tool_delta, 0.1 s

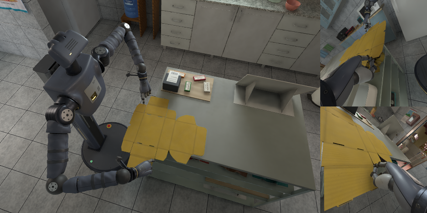R -72 1139 327, 14 99 10, 82 -17 54, 0, tips 33 78 95, 28 110 122, 6 40 64, -10 38 59, -22 37 54. L -112 1140 861, 4 99 -16, -24 17 96, 0, tips 33 -78 95, 29 -109 122, 6 -40 64, -10 -38 59, -22 -37 55. Base. Camera 2002, 1 83 56, 100 -1 0

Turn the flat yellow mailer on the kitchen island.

R502497500500500500500t500501500i502501499m500500500r500500500l500500500 L496499500500500500500t500500500i500498499m500500500r500500500l500500500 B500500500
